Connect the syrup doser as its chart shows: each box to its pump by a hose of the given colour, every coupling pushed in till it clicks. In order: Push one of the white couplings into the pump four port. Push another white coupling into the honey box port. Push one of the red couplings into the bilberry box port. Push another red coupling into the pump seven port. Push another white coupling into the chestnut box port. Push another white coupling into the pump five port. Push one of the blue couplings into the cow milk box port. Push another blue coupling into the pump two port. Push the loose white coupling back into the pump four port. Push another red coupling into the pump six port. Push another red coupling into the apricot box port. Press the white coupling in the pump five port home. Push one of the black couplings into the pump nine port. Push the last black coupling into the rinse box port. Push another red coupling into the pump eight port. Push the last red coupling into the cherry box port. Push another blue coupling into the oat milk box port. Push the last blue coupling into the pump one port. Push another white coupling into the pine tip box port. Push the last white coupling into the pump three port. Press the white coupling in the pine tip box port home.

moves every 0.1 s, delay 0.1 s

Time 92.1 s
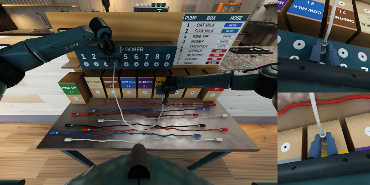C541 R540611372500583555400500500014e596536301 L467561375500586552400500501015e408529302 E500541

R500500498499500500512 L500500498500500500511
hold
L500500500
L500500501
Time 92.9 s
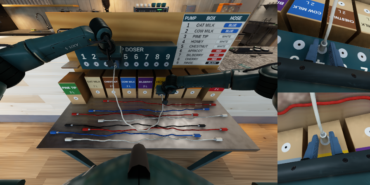C541 R540611372500584554400500500026e595536301 L467561375500586552400500501026e408529302 E500541

hold
R500490494 L500491496
R501479487501501500500 L500483490500499500500
R505475477501504500500 L499480480500497500500
R510476468500508501500 L497484472500495499500
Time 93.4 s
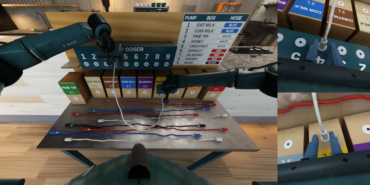C541 R540605368500583555400500501026e599532299 L467557372500586552400500500026e407526300 E500541

R514479460501511502500e519484483 L495490464501492498500
R517481455501514502500e521487481 L493497457501489498500
R522484455501516501500e522493480 L492501454501488499500
R526486459501517502500e519496480 L492503456501487499500
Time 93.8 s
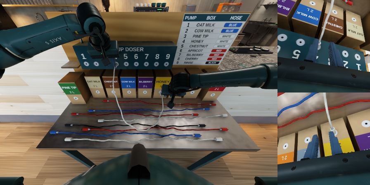C541 R547596350508583555402497519026e609527290 L464553355495585553401502487026e400524296 E500541

R529490468501518502500 L491509464500485498500
R532494478501519502500 L490514475500484498500
R535500488501519502500 L490520487501484498500
R537503495501519502500 L490524496501484498500
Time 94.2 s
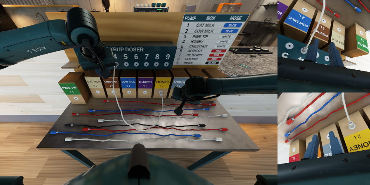C541 R560592337520582553411493544026e617527282 L460558341485584552406505465026e397525294 E500541

R537505499501519501500 L490527505501484498500e501509503
R537505500501519501500 L489529510501484498500e503510504
R536504500501518502500 L490530513501484498500e503512505
R536504500501518502500 L490530513501484498500
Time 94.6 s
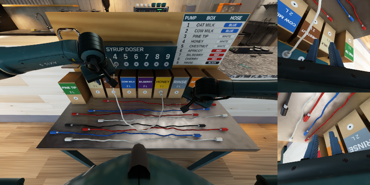C541 R576594337532582547427490568026e623530275 L455569343475584548418509443026e398530295 E500541

R536505500501518502500 L490529512501484498500
R536505501502518502500 L490529512502484498500
R536504500502519502500e506502489 L490529512502485498500
R536504500501519502500e505502491 L490530512501485498500
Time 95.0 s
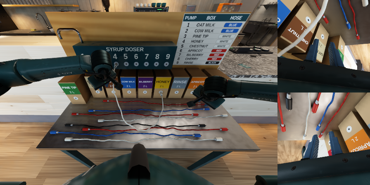C541 R592596337541583538449486585026e626532269 L451583349466584543435512425026e400536298 E500541

R536504500501518501500e506503490 L490530512501484498500
R537505500502518501500e504503492 L490530512502484498500
R536507503502518502500 L491529512502485498500
R535510507501518502500 L490529512502485498500
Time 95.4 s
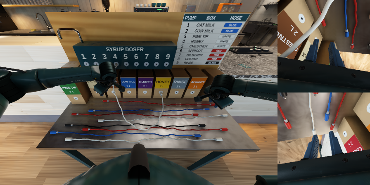C541 R609598337548583528475483595026e628534266 L447596354459584535455516412026e403543300 E500541

R535518515501517502500 L490529512501484499500
R533524524501515501500 L490529511501484499500
R528528529501512501500 L492528511502486498500
R521528530501508501500 L492526510502487498500
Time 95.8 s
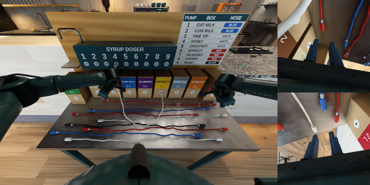C541 R624607345551585516500481598026e624536274 L442608360454585527478518404026e408550302 E500541

R514522525501505500500 L494520507501490499500
R509515518501503500500 L496513505500493499500
R504508510 L498506502500496499500
hold
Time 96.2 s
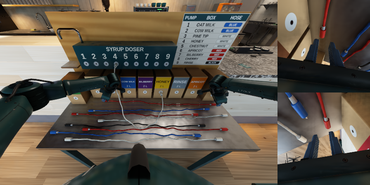C541 R630615355552585512509481598026e619540282 L440616363452585521492519402026e411553303 E500541

hold
hold
R499503503503499500494 L500503502504499500495
R499507506506498500500 L501507504508498500500
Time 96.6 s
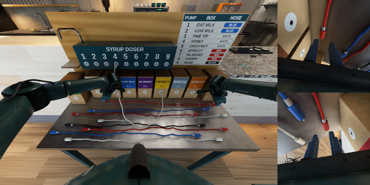C541 R630616355551585514508480598026e619540281 L440616363452585521493521402024e411554303 E500541

R499511507507498500500 L501510505509498500500
R498513507506498500500 L501512506508498500500
R499514506 L500514506505499500500
R500513505501499500500 L500514505
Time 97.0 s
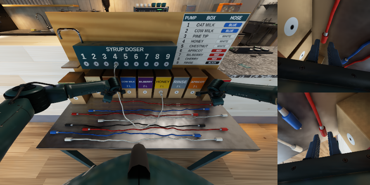C541 R629621358551583522505471596020e619543282 L441621365452582530496532405021e411557303 E500541

R500508503 L500510503
hold
hold
R500502500500500500491 L500502501500500500491
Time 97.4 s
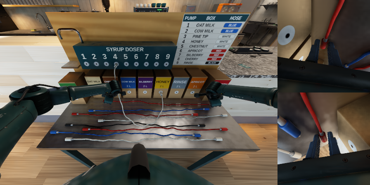C541 R629623360551583523505470595020e618544283 L440624366451582531496533406021e412558303 E500541

hold
hold
hold
R500501500 L500502500
R500501498 L500501498500500500496
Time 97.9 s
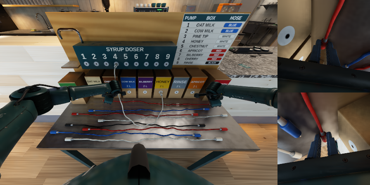C541 R629623359551583523505470595015e618544283 L440624366452582531496533406015e412558303 E500541

R500500495 L500501494
R500500491 L500501490
R501500489e505495494 L500500488
R500499490 L500500488
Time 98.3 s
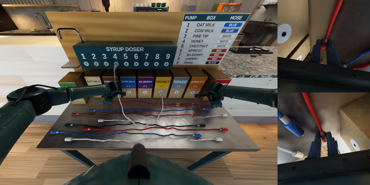C541 R629623357551583523505470595015e620543280 L441624363452582531496534406015e410558302 E500541

R500499492 L499500491
R500499496 L500500495
R500500499
hold
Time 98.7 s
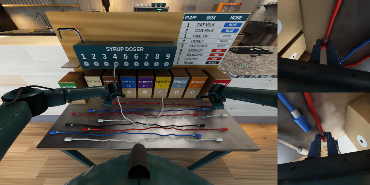C541 R629623354551583523505470595015e621542279 L441624360451582531496533406015e409558301 E500541

hold
R501500500496500500510 L500500500496500500510
R501501500492500500506 L500501500492500500506
R500501501490500501500 L500502501488500500500
R501501501488500501500 L500502500486500501500
